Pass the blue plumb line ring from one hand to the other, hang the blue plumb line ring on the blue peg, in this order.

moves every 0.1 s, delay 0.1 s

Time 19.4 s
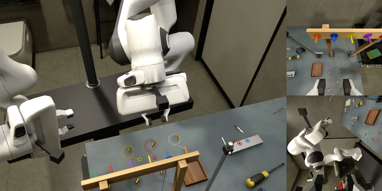C548 R451637346581517556486598490040e352595417 L510641346518579441404500471032e508599494

hold
hold
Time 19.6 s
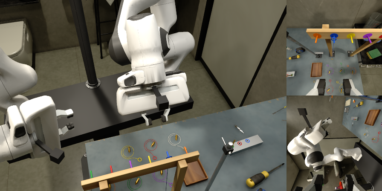C548 R451637346581517556486598490040e352595417 L510641346518579441404500471032e508599494

hold
hold
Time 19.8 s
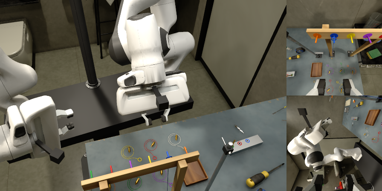C548 R451637346581517556486598490040e352595417 L510641346518579441404500471032e508599494

hold
hold
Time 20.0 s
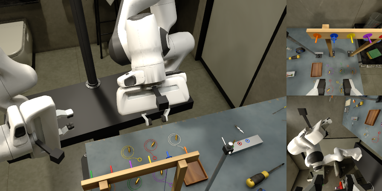C548 R451637346581517556486598490040e352595417 L510641346518579441404500471032e508599494

hold
hold
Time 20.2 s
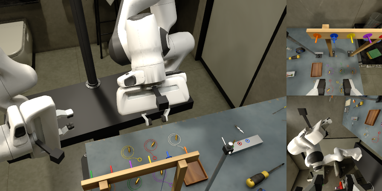C548 R451637346581517556486598490040e352595417 L510641346518579441404500471032e508599494

hold
hold
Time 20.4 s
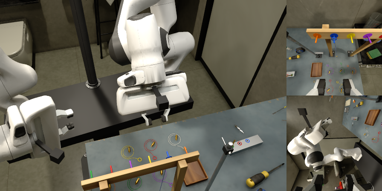C548 R451637346581517556486598490040e352595417 L510641346518579441404500471032e508599494

done
